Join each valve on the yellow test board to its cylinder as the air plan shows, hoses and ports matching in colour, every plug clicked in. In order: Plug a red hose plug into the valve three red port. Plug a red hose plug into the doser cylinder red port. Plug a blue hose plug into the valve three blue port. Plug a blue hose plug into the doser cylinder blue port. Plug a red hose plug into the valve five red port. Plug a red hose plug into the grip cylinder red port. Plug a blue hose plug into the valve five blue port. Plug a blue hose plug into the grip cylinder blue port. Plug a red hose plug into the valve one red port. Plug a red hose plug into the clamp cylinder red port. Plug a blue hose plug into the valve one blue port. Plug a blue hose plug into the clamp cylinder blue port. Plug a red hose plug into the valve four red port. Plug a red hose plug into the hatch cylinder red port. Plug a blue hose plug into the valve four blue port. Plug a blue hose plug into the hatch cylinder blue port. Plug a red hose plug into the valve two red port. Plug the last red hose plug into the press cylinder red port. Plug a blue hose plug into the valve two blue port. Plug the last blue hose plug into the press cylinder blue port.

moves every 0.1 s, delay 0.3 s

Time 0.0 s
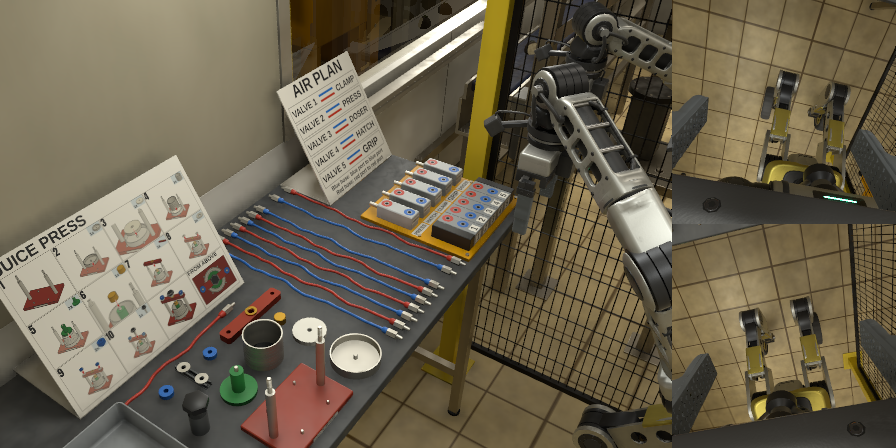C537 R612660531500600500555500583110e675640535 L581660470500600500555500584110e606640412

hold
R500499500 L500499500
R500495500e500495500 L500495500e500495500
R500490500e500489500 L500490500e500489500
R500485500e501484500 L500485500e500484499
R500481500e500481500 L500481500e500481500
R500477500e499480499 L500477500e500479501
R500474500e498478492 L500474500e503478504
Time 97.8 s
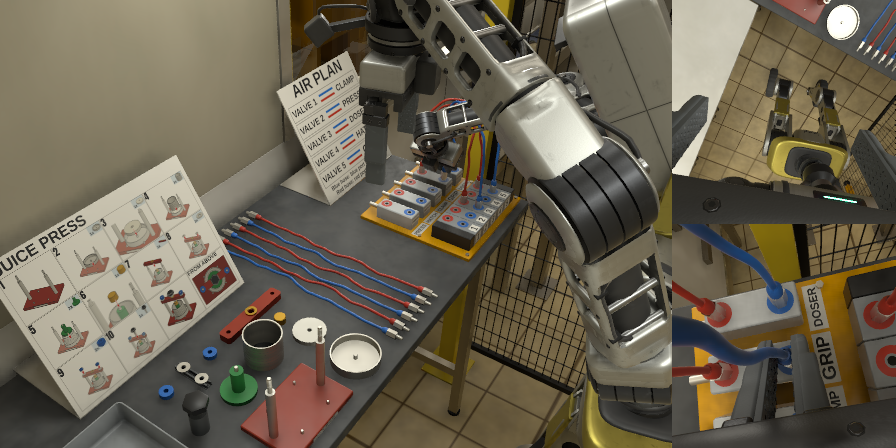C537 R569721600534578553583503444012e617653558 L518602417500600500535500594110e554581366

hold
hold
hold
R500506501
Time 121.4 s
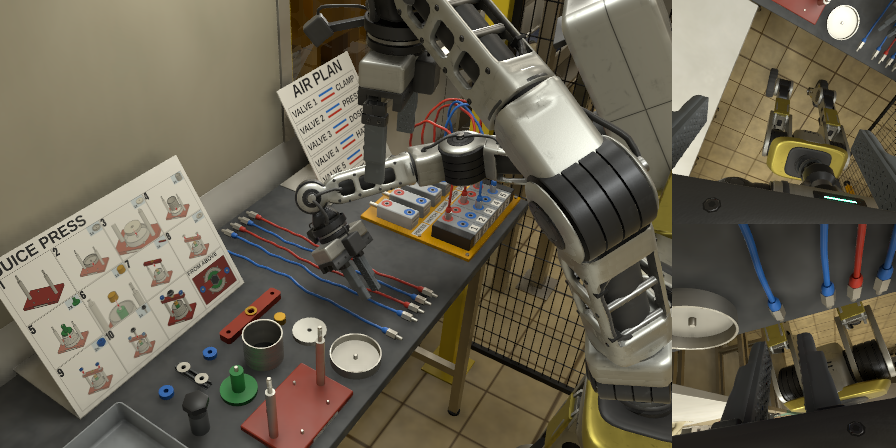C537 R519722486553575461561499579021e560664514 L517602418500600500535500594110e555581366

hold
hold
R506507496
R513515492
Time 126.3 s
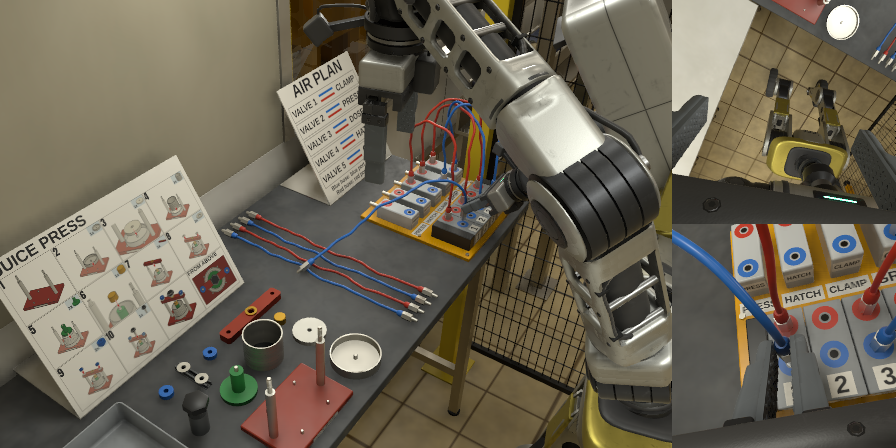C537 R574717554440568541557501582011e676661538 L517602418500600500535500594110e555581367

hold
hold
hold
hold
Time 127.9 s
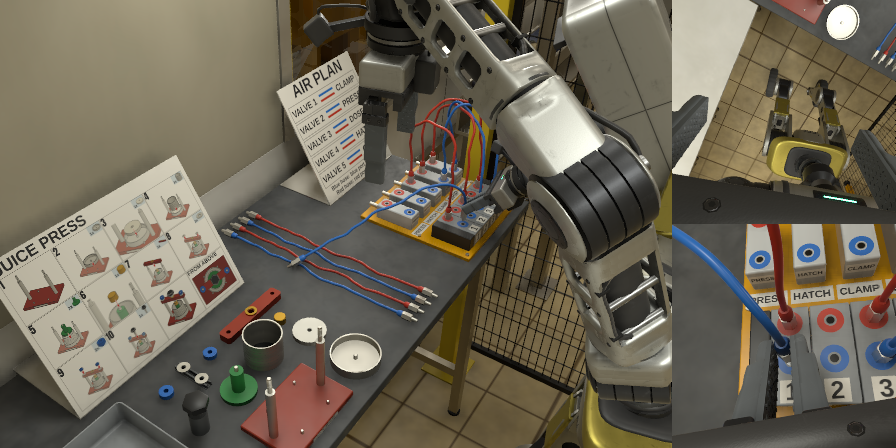C537 R574717554436570532545501589011e678656538 L517602418500600500535500594110e555581367

hold
hold
hold
hold
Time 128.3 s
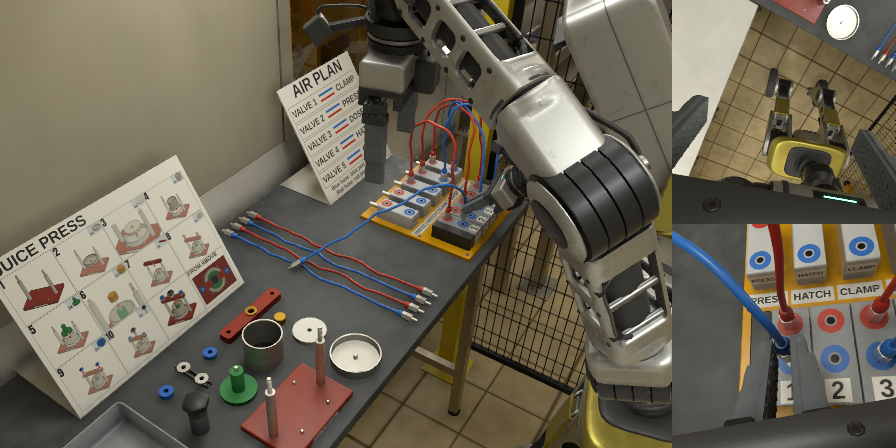C537 R574717554436570532545501589011e678657538 L517602418500600500535500594110e555581367

hold
R500504500500499501500
R500508499
R500509500
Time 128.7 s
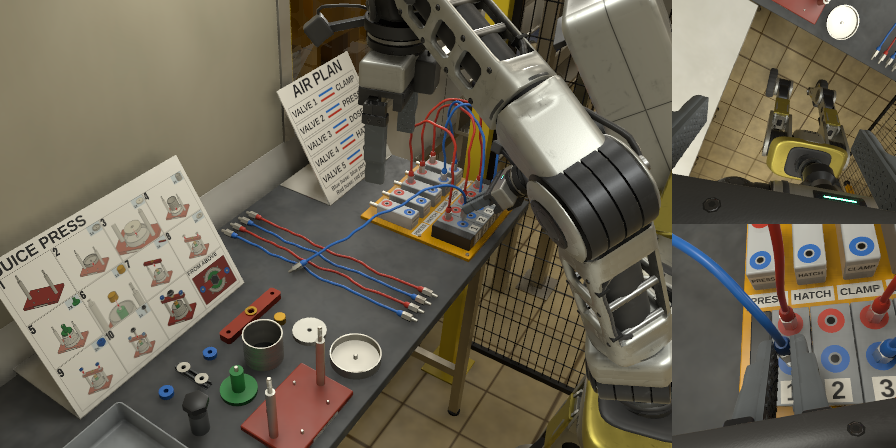C537 R574717554436570532545501589011e678657538 L517602418500600500535500594110e555581367

R500508500
R500505500
hold
hold
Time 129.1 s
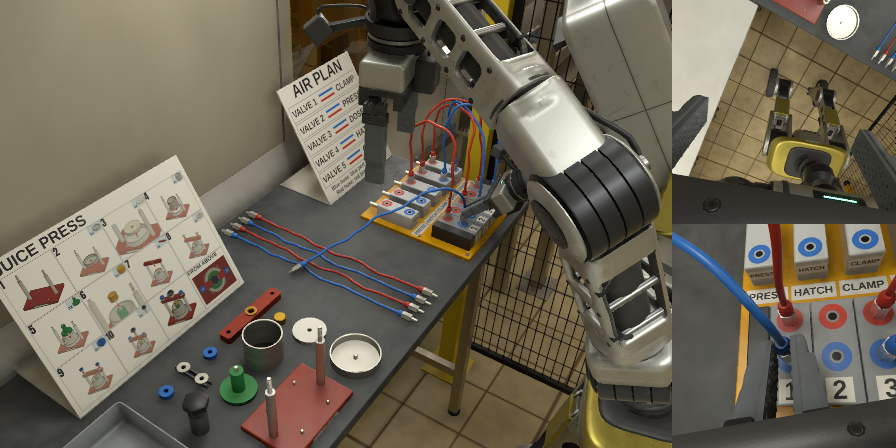C537 R574720554435569532545501590011e677657538 L517602418500600500535500594110e555581367

hold
R501508500
R501513500e499508499
R501516500e499511498
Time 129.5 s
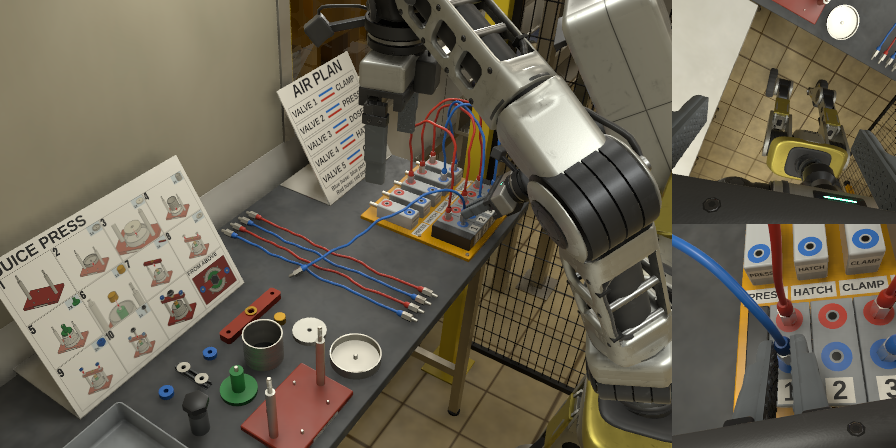C537 R574721554435569532544501590011e677658538 L517602418500600500535500594110e555581367

R503519500e498510499
R503519500e498506501
R503518500e495502504
Re494499506
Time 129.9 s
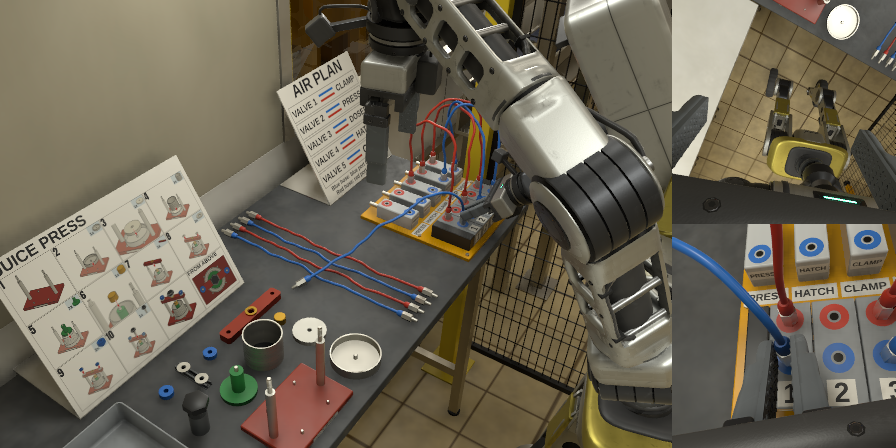C537 R573722553433566533544500590012e678661537 L518602417500600500535500594110e555581366

hold
hold
hold
hold
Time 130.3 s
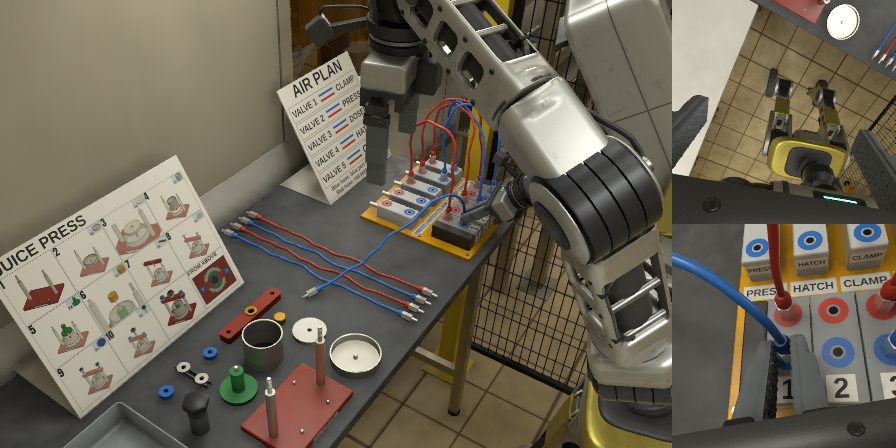C537 R574724553433567533544500590011e678662536 L518602417500600500535500594110e555581366

hold
hold
hold
R501507500
R501503500498501497515
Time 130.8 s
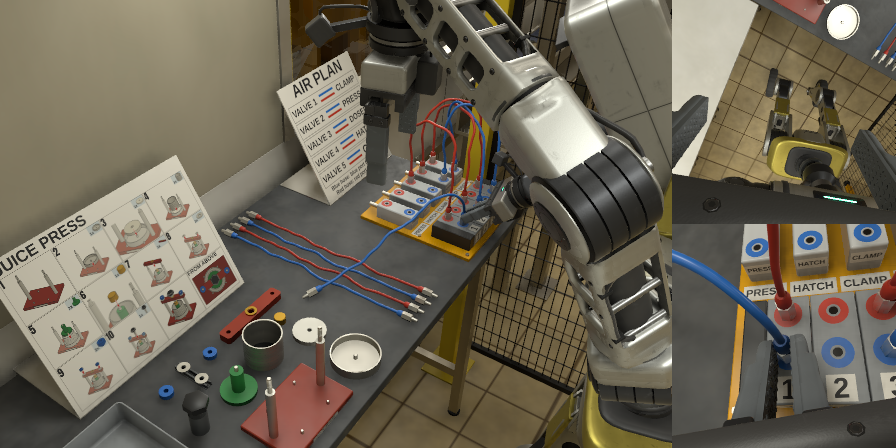C537 R574724553433567533544500590011e678662536 L518602417500600500535500594110e555581367

R500502500
hold
R500499500
R503498499
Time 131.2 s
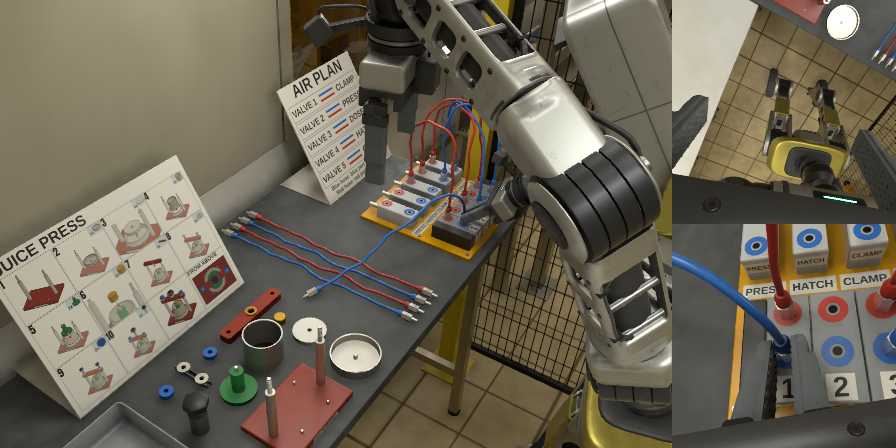C537 R574724553435568532545501589026e678662536 L517602418500600500535500594110e555581367

R513488492498501499500
R522478485496502497500
R515480483491504491500
R502487484486506486500
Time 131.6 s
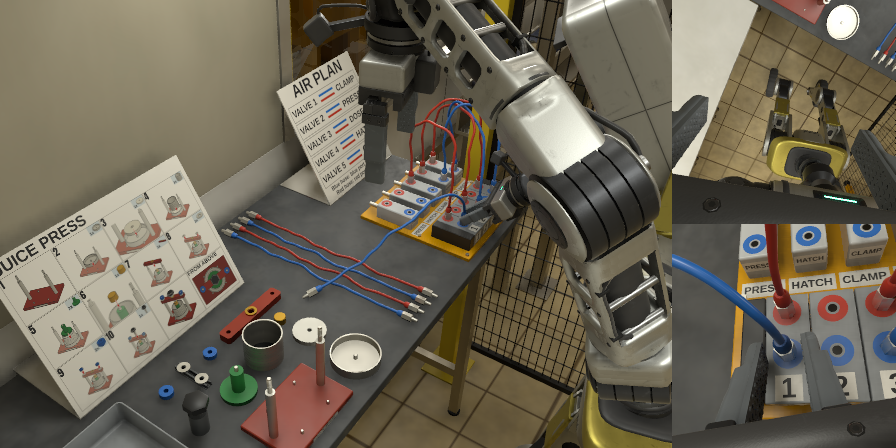C537 R574724553435569532545501589026e678661537 L517602418500600500535500594110e555581367

R495491484483507484500e472492528
R493491482483508483500e465498530
R489488476487515482500
R482487471491522481500
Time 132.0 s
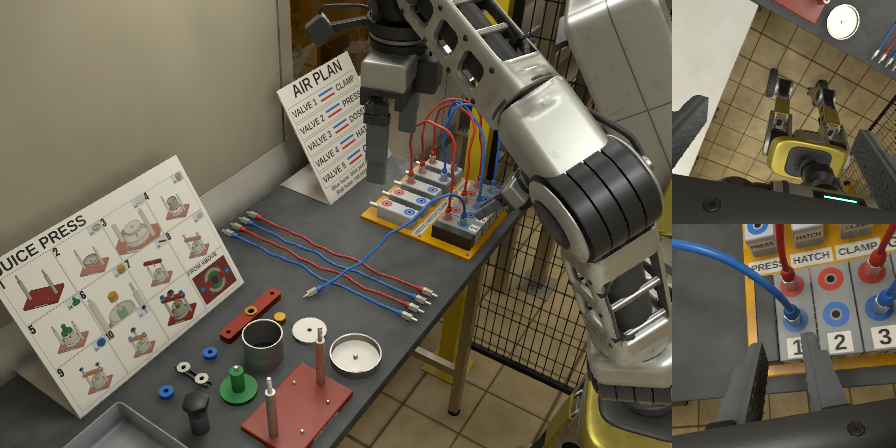C537 R580716546446580526551506586026e679653537 L518602418500600500535500594110e555581367

R474487469489525480500
R466488468485525482500
R458489467486525487500
R452492468489525493500
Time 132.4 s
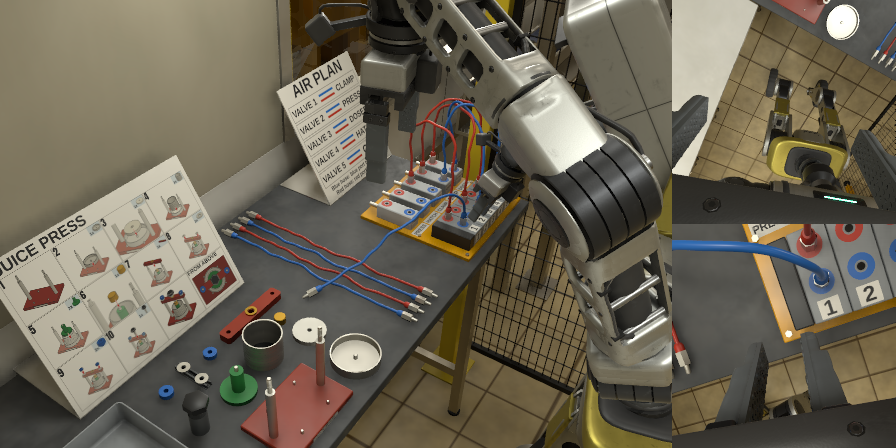C537 R575711536474595516571507571026e656650553 L518602418500600500535500594110e555581367

R448495470491524497500e436488493
R446495471493524499500
R446495472494524500500
R446496473494524500500
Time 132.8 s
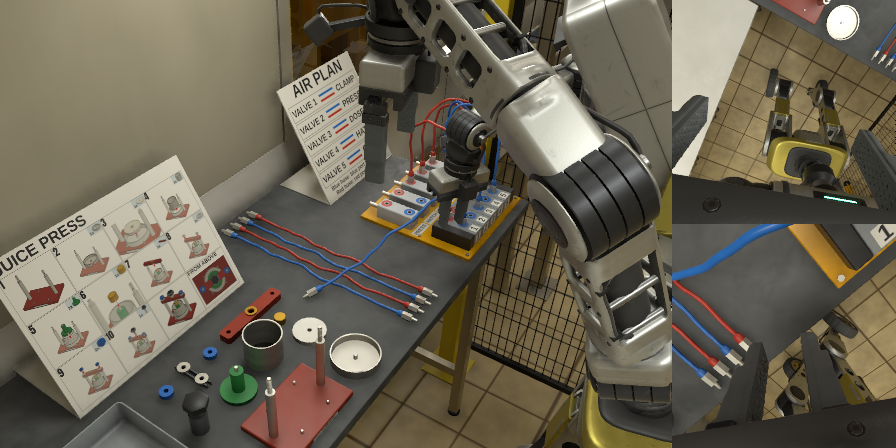C537 R557706522498600502593501538026e620642559 L517602418500600500535500594110e555581367

R445499475492525501500
R445501478490528503500
R450507487488532506500
R456512497486534510500e494511497
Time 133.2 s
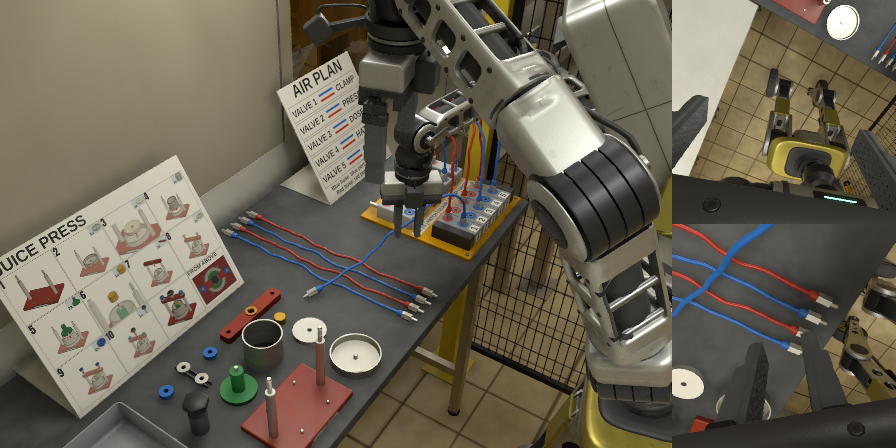C537 R534704510499600493600501502026e595639552 L517602418500600500535500594110e555581367

R464517506484534512500
R470519512483533514500
R473521516484533515500
R476523517485532514500
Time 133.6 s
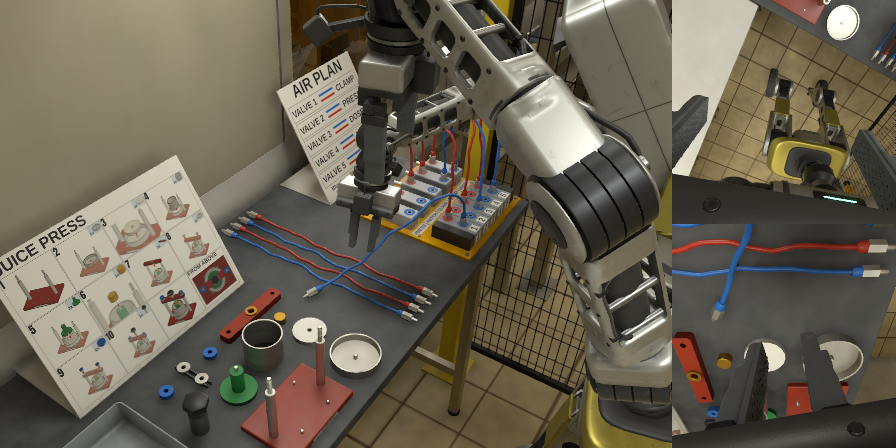C537 R512706503485597479590504456026e584643546 L517602418500600500535500594110e555581367

R483528514488524511500
R490530509492515508500
R496521506
R499508503500502502500
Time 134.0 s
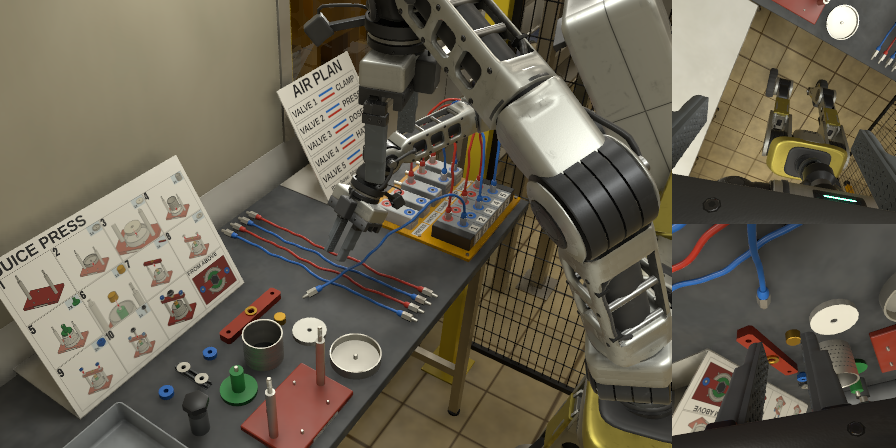C537 R500715508455584471557502418026e590652550 L517602418500600500535500594110e555581367

hold
hold
R500500501500500500500
hold
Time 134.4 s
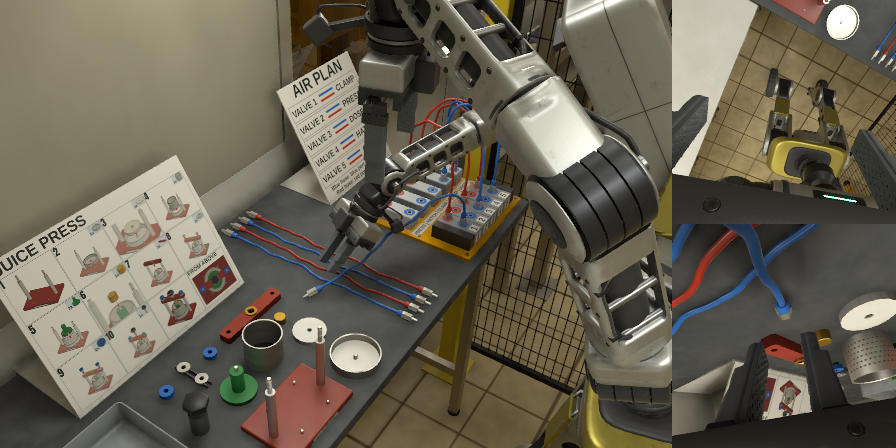C537 R497723511445579472545500411026e591657550 L517602418500600500535500594110e555581367

R499504499500501499500
R495513496501502498500
R492520494502502497500
R491521493502502497500
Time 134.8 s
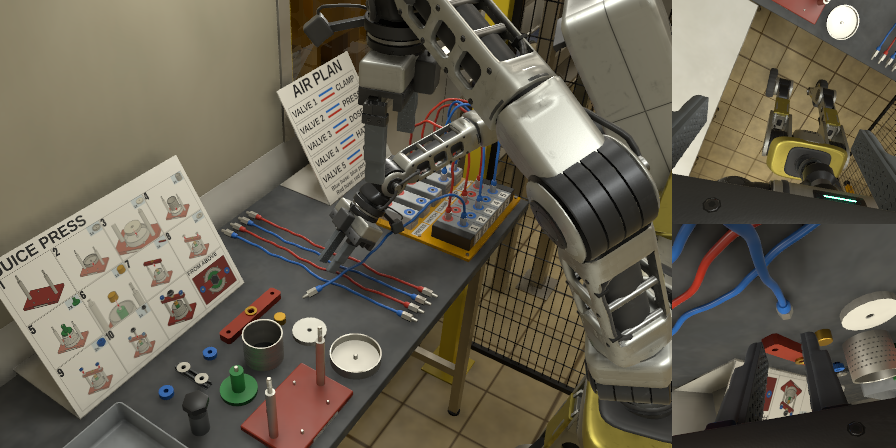C537 R497723511445579472545500411026e591657550 L517602418500600500535500594110e555581367

R492519494501502498500
R496516497
R499512500
R500508500
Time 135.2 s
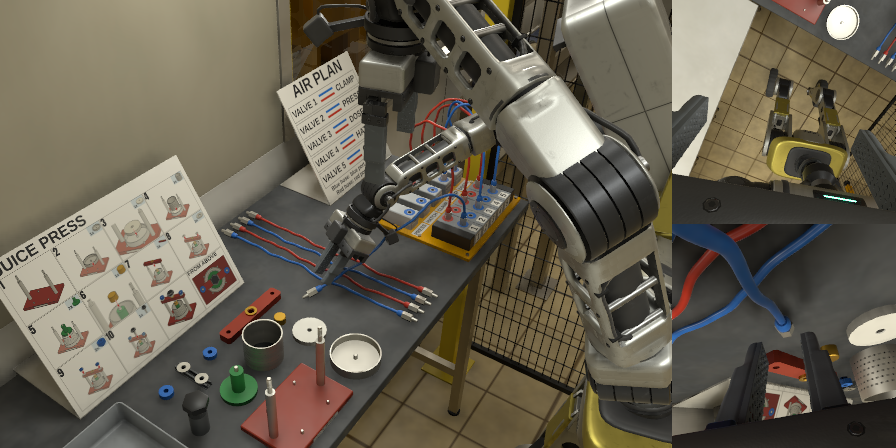C537 R494731509447581475543500410026e586660546 L517602418500600500535500594110e555581367

R500505500
hold
hold
R500499500500500500473
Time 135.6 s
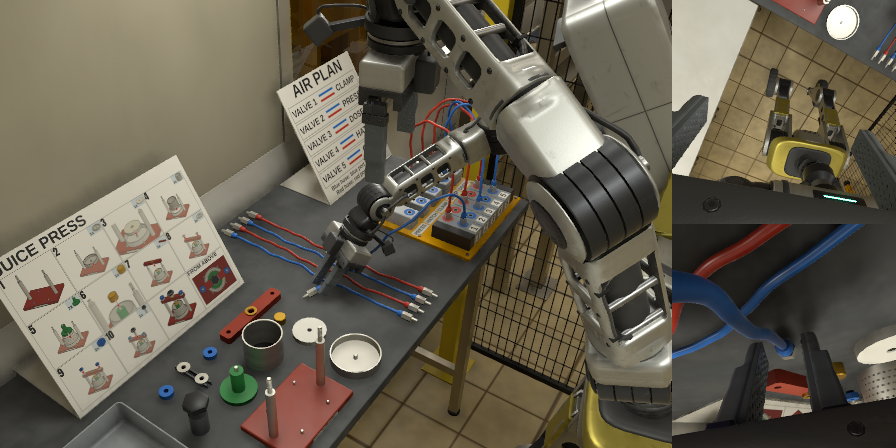C537 R493736508448582476542500409026e584663544 L517602418500600500535500594110e555581367

hold
hold
R500500500
hold
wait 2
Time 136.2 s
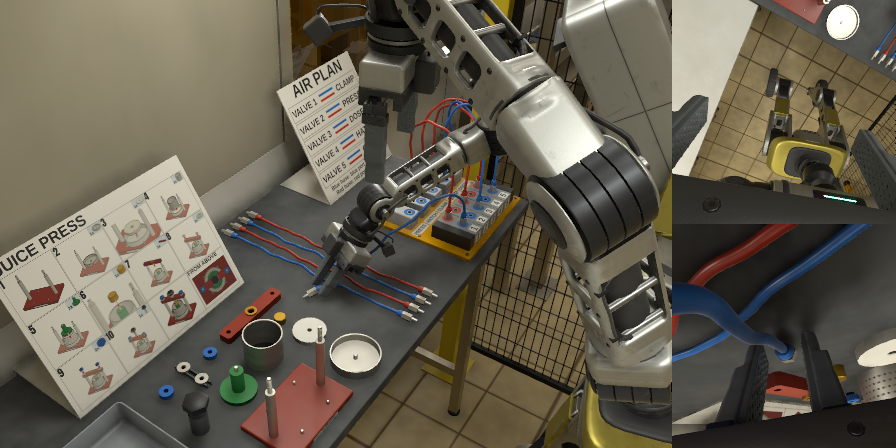C537 R493737508448582476542500409026e584663544 L517602418500600500535500594110e555581367

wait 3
R500487500501500499500e500489502
R503474503502499498500e502482505
R513471516506496493500e505476508
R524475529511494486500e509476509
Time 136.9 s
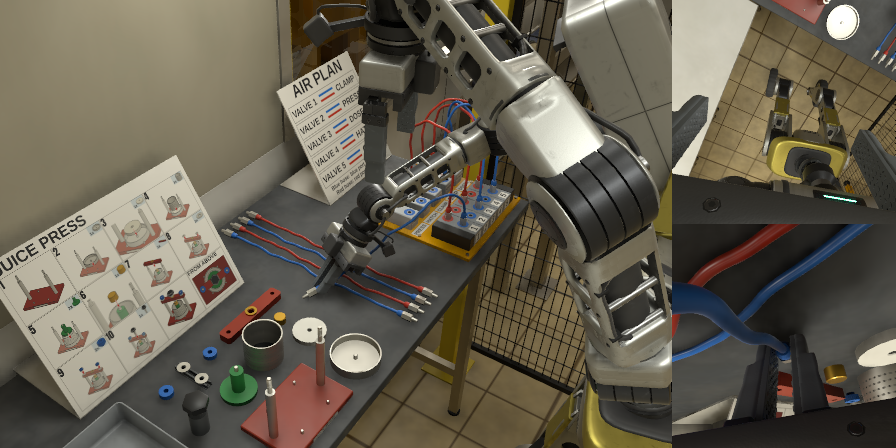C537 R493737508448582476542500409011e584663544 L517602418500600500535500594110e555581367

R530477536514492482500e507475507
R533479539516491480500
R535481541517491480500
R535481541517491479500
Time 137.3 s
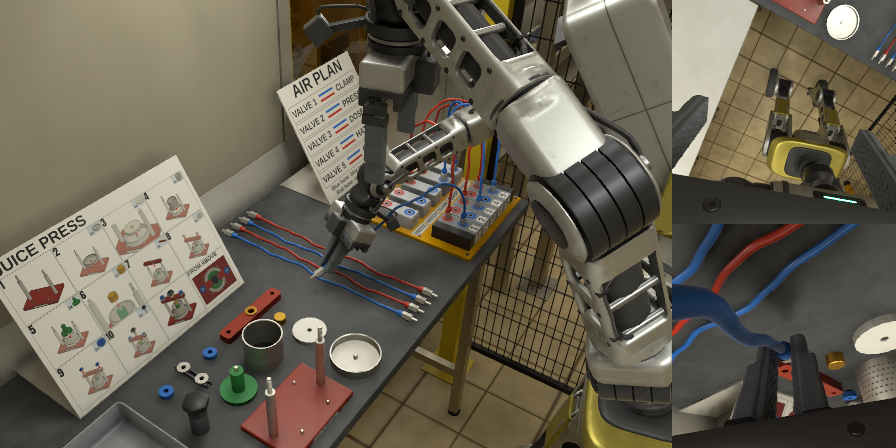C537 R498725515458589482546504411011e586654547 L517602418500600500535500594110e555581366

R534482541517491479500
R534482541517491479500
R534484541517491480500
R534487540515492482500
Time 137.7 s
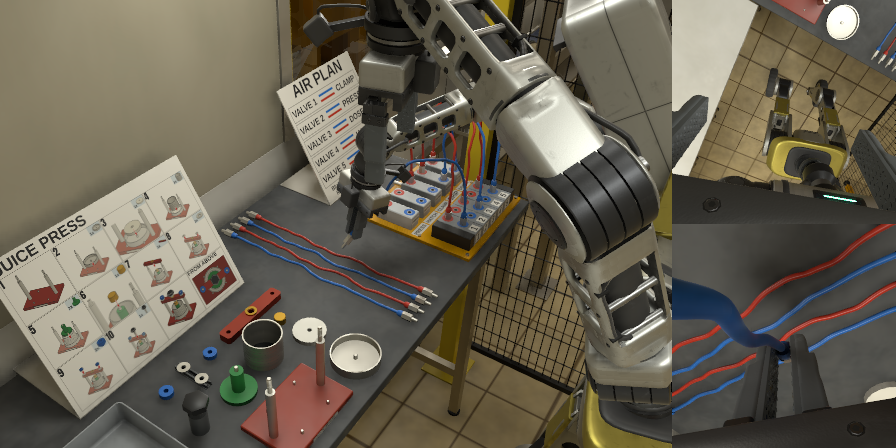C537 R513716532487599501560509420011e588644548 L517602418500600500535500594110e555581367

R534492540513493484500e507491503
R534496539511494486500e510493505
R533501538510495489500e514497507
R532504537509496491500
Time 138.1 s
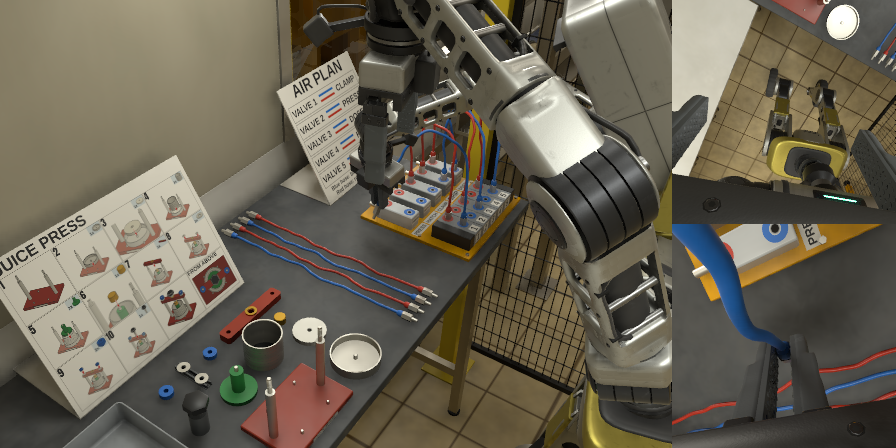C537 R528710549513596525572508431011e589638548 L517602418500600500535500594110e555581367

R533505537508496491500
R532505536507496491500
R531505535506497492500e519510509
R528506533505497494500
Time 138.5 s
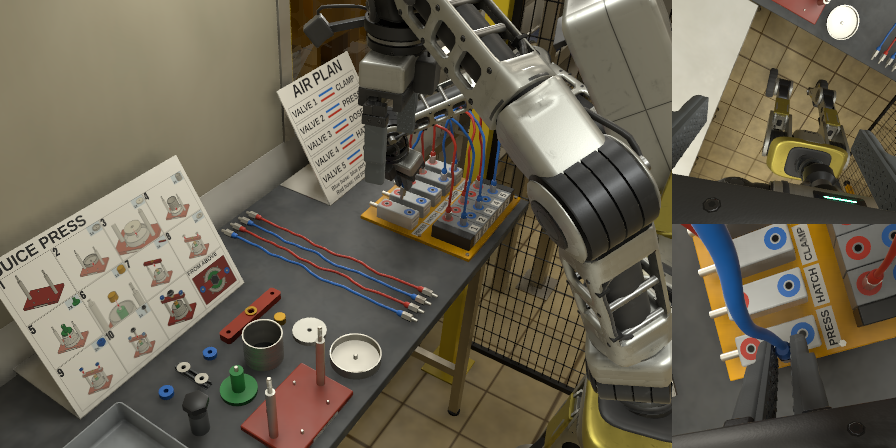C537 R542709566527587540578505438011e595637551 L517602418500600500535500594110e555581367

R523508529504498496500
R516510523
R509513513
R503515503e501511501
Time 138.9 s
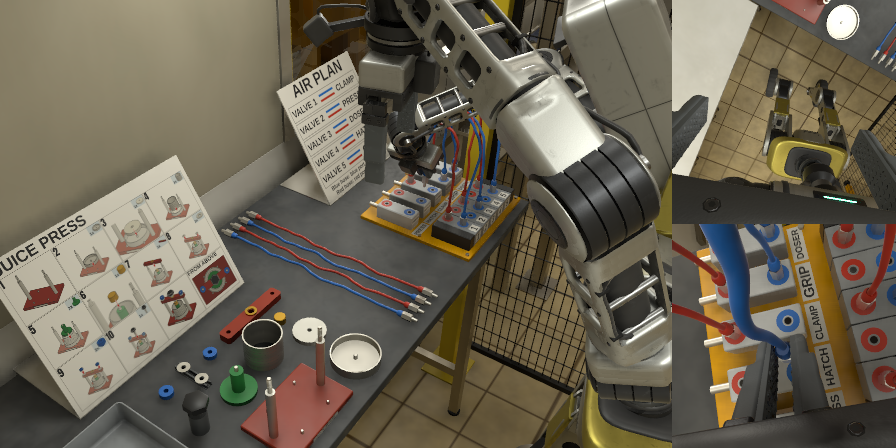C537 R556712581535580549582500442011e603640555 L517602418500600500535500594110e555581366

R500514500e500513501
R500512500e500509500
R500507500e499503500
Re499499499
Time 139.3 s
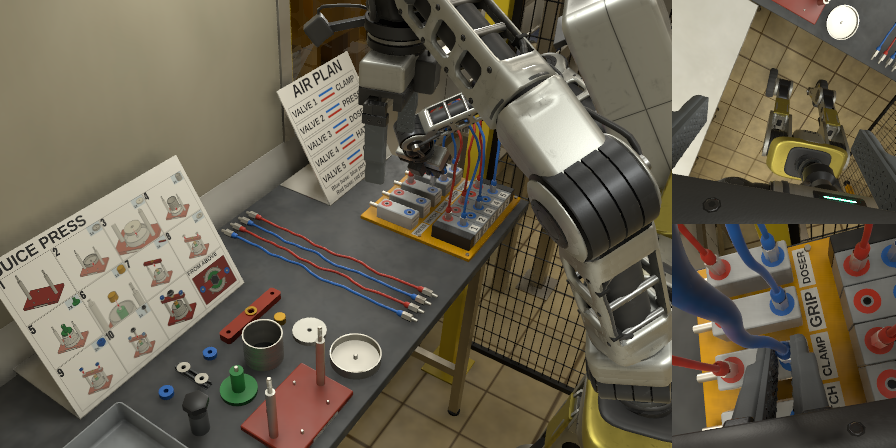C537 R560717588536578551582500443011e606643556 L517602418500600500535500594110e555581367

hold
hold
R500507500
R500512500
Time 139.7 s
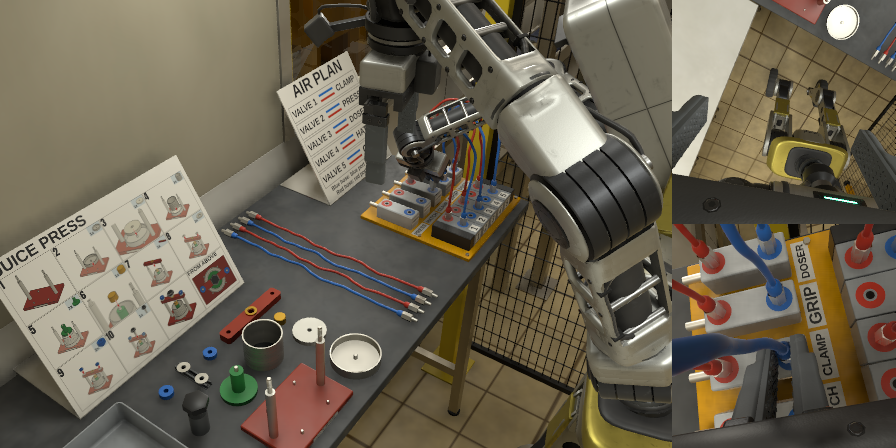C537 R560720588536578551582500443011e605645556 L518602418500600500535500594110e555581366

R500515500
R500518500
R501516501
hold
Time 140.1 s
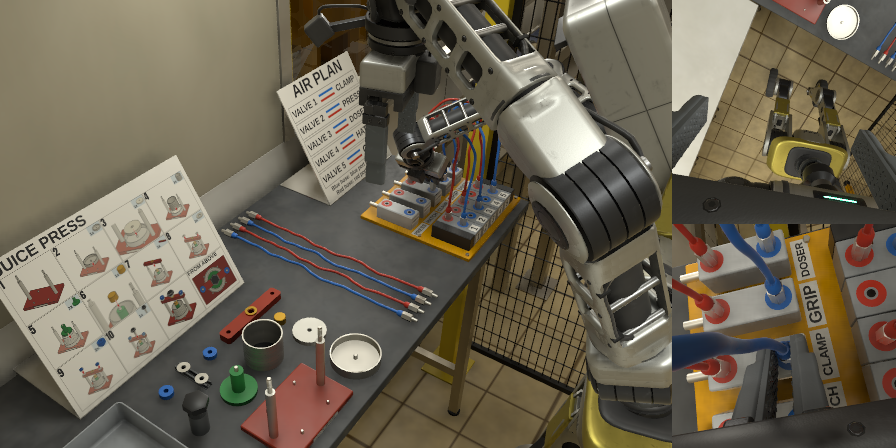C537 R560721587536578552582500442011e605646556 L518602417500600500535500594110e555581367

hold
R501508501
R501503501497499501510
R500502501
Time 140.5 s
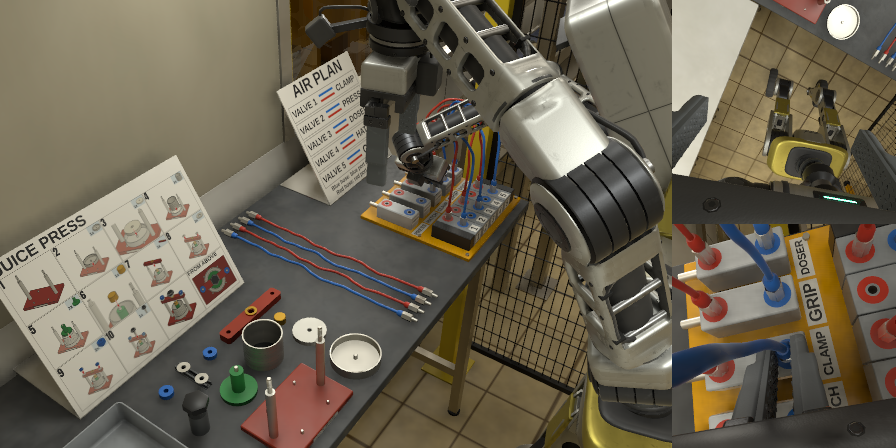C537 R560722587536577553582501442011e604647556 L518602417500600501535500594110e555581367

R500501501
hold
R498497497
R490488487
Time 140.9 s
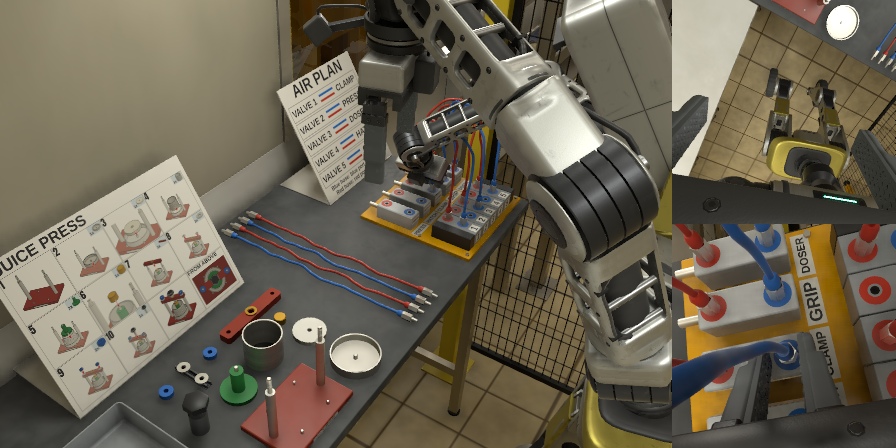C537 R560723588536578551582500443021e605646556 L517602418500600500535500594110e555581367

R481479475499500501500
R473478466494497504500
R468481461488494507500
R465485459483492508500
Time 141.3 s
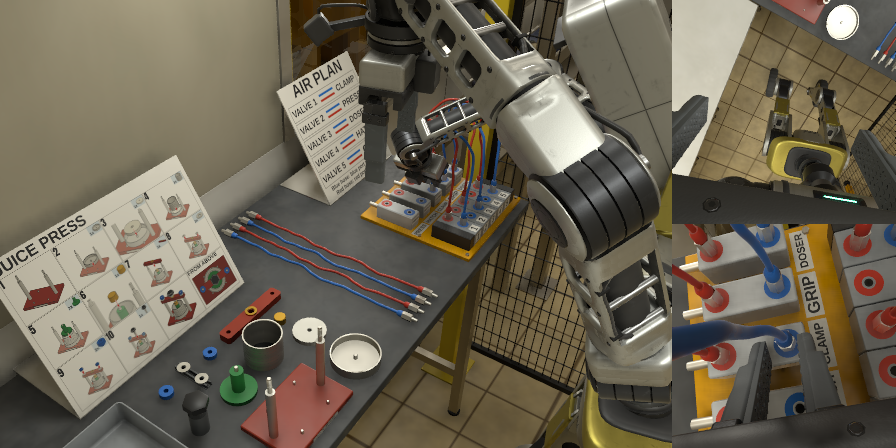C537 R558719584535579551582500443021e604645556 L517602418500600500535500594110e555581367

R464488457479490509500
R470493456475485506500
R479498455472480502500
R488503459471476499500
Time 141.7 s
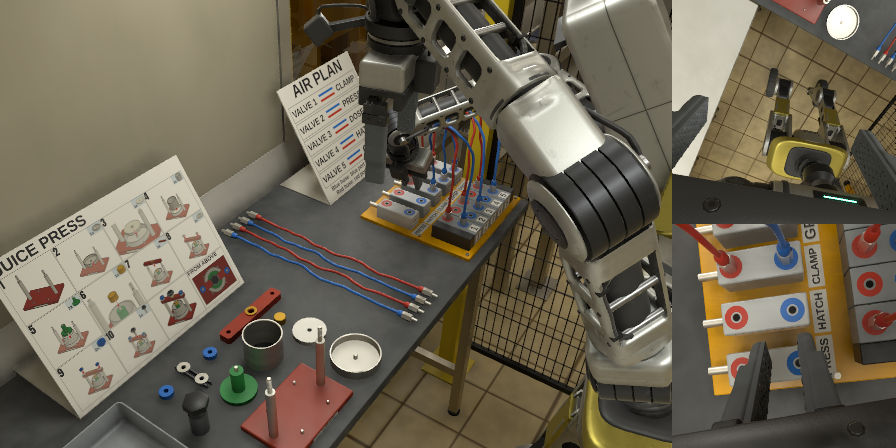C537 R543711567522590537587498451021e601642554 L517602418500600500535500594110e555581367

R496507463471475496500
R501509466472474494500
R504509467473473493500
R504509468474473493500
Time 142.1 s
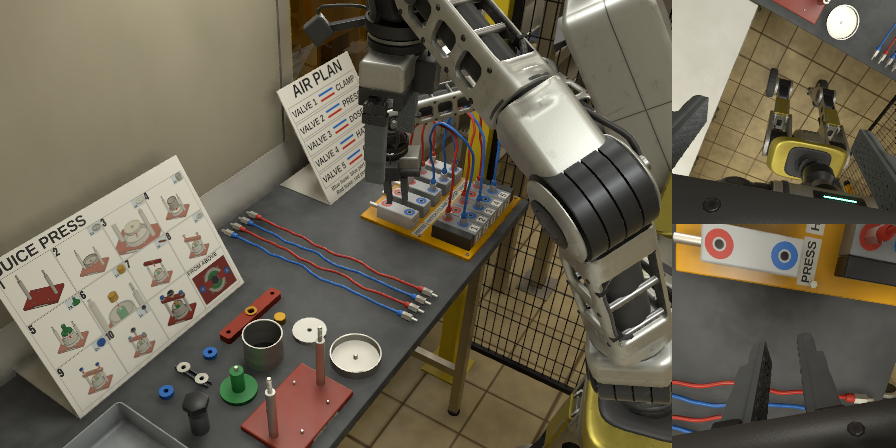C537 R535711548514599502598486484021e599643554 L517602418500600500535500594110e555581367

R504509468474474493500
R504510468474474493500
R504510468474473493500
R505510468474473493500
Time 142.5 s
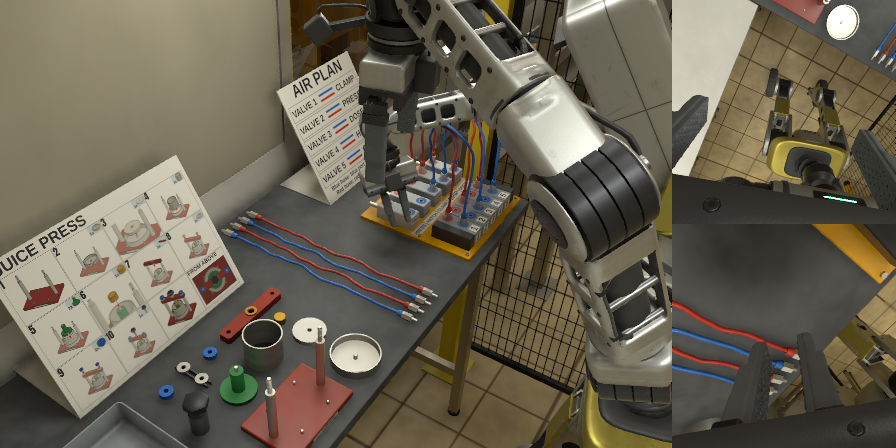C537 R537715533530591471593479531021e592649551 L517602418500600500535500594110e555581367

R504512469475474493500
R503519477481481495500
R502524486488488497500
R502517494
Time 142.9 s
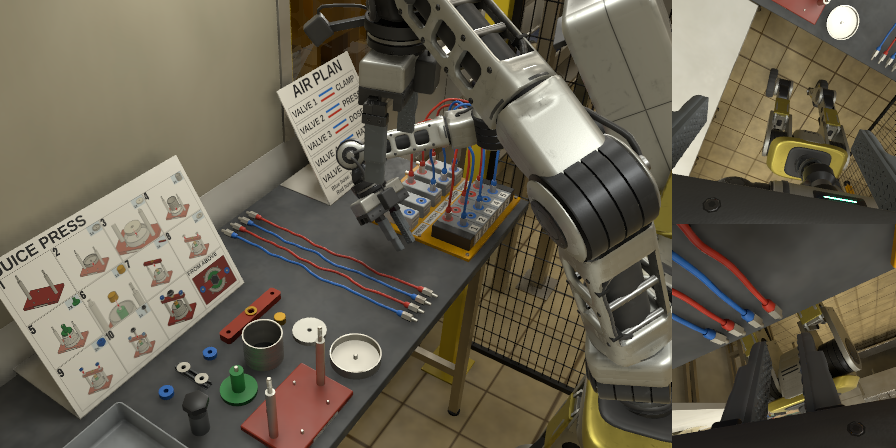C537 R539719519554571455570491571021e580659542 L517602418500600500535500594110e555581367

hold
R500500500500500500500
hold
hold
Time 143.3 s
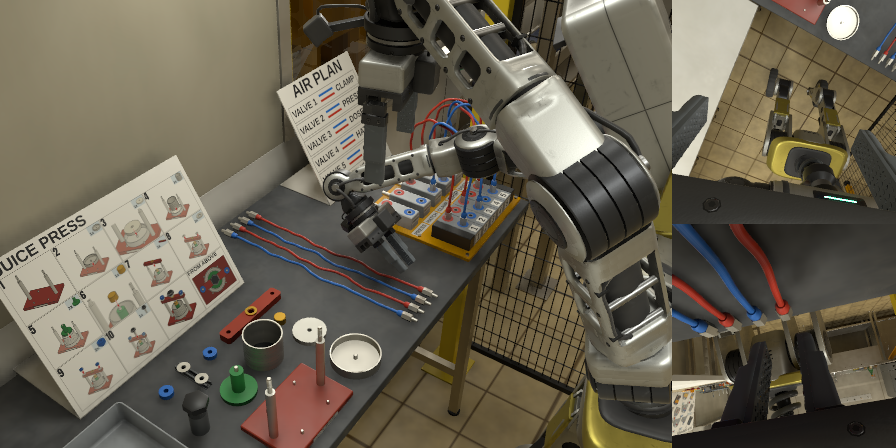C537 R539727514564562454558500581021e571668531 L517602418500600500535500594110e555581367

R506508496
R513515492
R517517490e512503512
R515516490500499500500
